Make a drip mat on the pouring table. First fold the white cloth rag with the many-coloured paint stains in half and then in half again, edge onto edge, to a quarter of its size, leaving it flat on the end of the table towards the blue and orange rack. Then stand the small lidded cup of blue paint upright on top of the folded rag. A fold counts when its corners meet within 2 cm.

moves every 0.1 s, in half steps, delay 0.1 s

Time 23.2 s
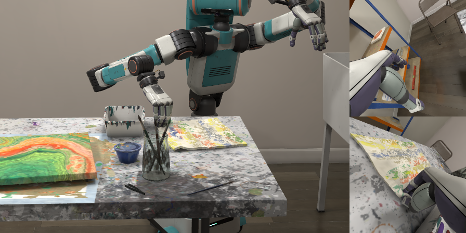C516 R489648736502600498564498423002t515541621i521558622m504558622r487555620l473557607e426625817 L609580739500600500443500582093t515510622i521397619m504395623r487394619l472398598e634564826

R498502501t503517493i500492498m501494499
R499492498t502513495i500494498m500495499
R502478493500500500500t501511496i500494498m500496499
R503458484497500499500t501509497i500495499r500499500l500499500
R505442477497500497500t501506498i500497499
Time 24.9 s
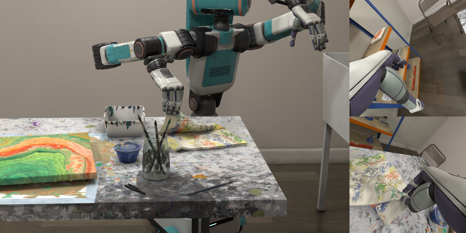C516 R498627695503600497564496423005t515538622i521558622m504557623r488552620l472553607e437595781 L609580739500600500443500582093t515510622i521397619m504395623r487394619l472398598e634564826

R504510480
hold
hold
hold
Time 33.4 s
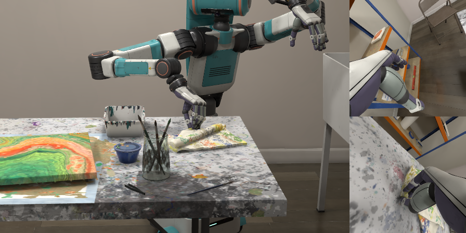C516 R515648726492597475592498462009t515537622i521562623m504558623r487558620l472560608e430608793 L609580739500600500443500582093t515510622i521397619m504395623r487394619l472398598e634564826

R501490497504502499500i501496499
R505476494506504498500t501507498i500497500m500498500r500497500l500497500
R512458486507504496500t502517493i500493498m501495498r500496500l500496500
R521446479508506493500t503524488i499489497m501493497
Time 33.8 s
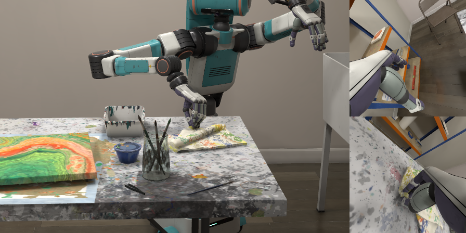C516 R516643724494598479592497460002t516541621i521559622m504556623r487556620l472558608e431606790 L609580739500600500443500582093t515510622i521397619m504395623r487394619l472398598e634564826

R527450473508512493500t502518491i499491497
R533460466506516494500t502515493i500492498m500496498
R540474460506520494500t501513495i500493498m500496499r500499500l501499500
R545482457506524494500t501511496i500494499m500497499
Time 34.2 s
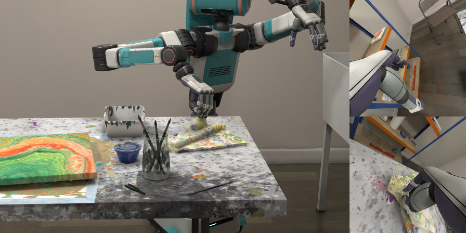C516 R523634717497599486586496449000t516542621i521559622m504556622r487554620l472556607e437596781 L609580739500600500443500582093t515510622i521397619m504395623r487394619l472398598e634564826

R547488456506524494500t501509497i500495499r500498500l500498500
R547492456505524494500t500506498i500496499m500497499e543454455
R546498454505524494500t500504499i500497500m500498500e548462458
R544506455506524494500t500503499i499498499
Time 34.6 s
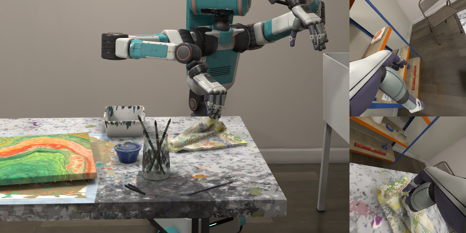C516 R534633707498600491575495434001t515541621i522559622m504556623r487552620l472554607e447585771 L609580739500600500443500582093t515510622i521397619m504395623r487394619l472398598e634564826

R543514457505518494500t500502500i499499500
R541524462503508495500r500499500
R537534465503502495500t501502500i500499500
R530538470503500495500l500499500
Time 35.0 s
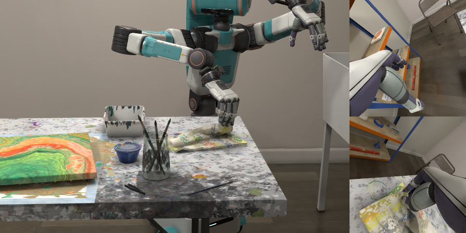C516 R543638698502600495569495428002t515541622i521559622m504556623r487551620l472554607e458579763 L609580739500600500443500582093t515510622i521397619m504395623r487394619l472398598e634564826

R523532478
R514524485501500497500
R506512494t500501500
hold
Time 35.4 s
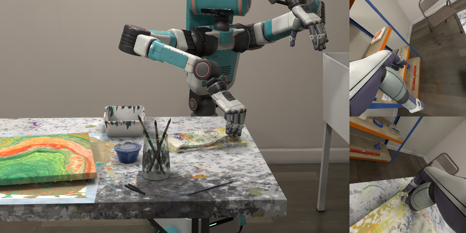C516 R547644694503600497569495428002t515540622i521559622m504555623r487551620l472553607e463580760 L609580739500600500443500582093t515510622i521397619m504395623r487394619l472398598e634564826

hold
Rt500502499
hold
Rt500499499i500501500m500501500r500502501l500502500
R500498500t500488501i500510501m500512501r500511501l498511501
Rt500477500i500520501m500519500r499526501l499525500
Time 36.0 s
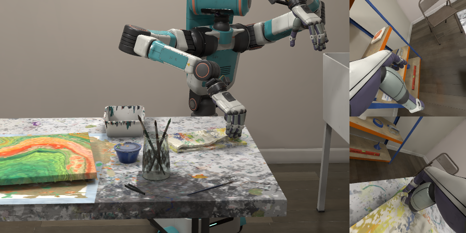C516 R547644694503600496569495428008t515537622i521562623m504558623r487554620l471556607e463580760 L609580739500600500443500582093t515510622i521397619m504395623r487394619l472398598e634564826

Rt500474500i500516501m500521500r500526500l501527499
Ri500515500m500513499r501517499l502519498
Rt500492499m500510499r501508499l502509498
Rr500505499l501504499
